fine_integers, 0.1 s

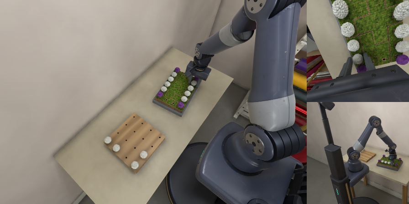R 404 -229 69, 0 0 -100, 99 13 0, 36. Base. Camera 228 332 770, 33 -40 -86, -78 -63 -1
40401,-22947,6934,20666,23625,-22,3612,0,0,0

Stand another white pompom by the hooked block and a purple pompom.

40429,-22951,6973,20655,23611,-17,3837,2,-4,2
